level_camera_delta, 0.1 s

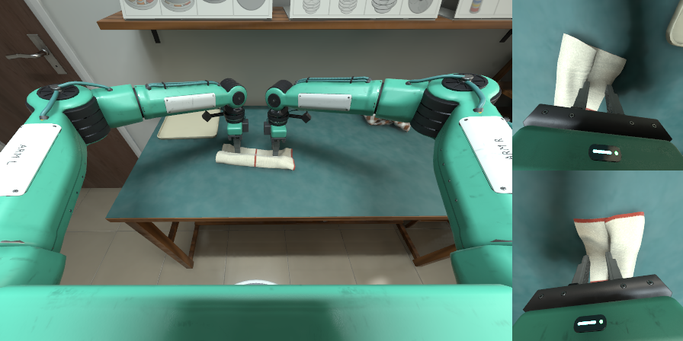R 72 481 503, 0 100 -7, 3 -7 -100, 30. L -71 483 519, 1 100 -7, -3 7 100, 30. Base. Head 0 50. Camera 1286, 0 77 64, 100 0 0

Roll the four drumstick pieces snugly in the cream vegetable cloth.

R500463490501500500503 L500462491502500500501 E500499
